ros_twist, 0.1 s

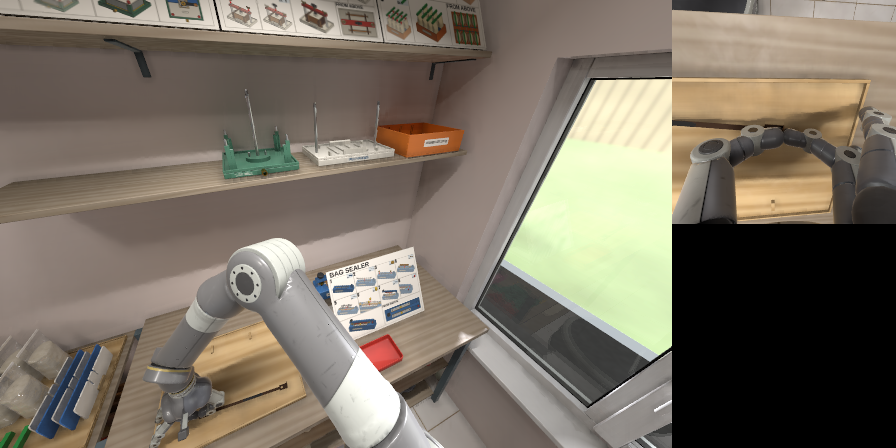R 395 443 52, 0 8 -100, -8 99 8, 0, tips 0 -12 157, 30 104 172, 0 8 160, -30 104 172. Base. Camera 26 131 885, 81 -25 -53, -29 -96 0

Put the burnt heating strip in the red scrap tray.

twist: {linear: {x: 0.004, y: -0.001, z: 0.050}, angular: {x: -0.08, y: -0.02, z: 0.00}}
gripper: {position: 0.000}
thumb: {thumb_x: 0.000, thumb_y: 0.000, thumb_z: 0.000}
index: {index_x: 0.000, index_y: 0.000, index_z: 0.000}
middle: {middle_x: 0.000, middle_y: 0.000, middle_z: 0.000}
ring: {ring_x: 0.000, ring_y: -0.010, ring_z: 0.006}
cmd_vel: {linear: {x: 0.000, y: 0.000}, angular: {z: 0.00}}
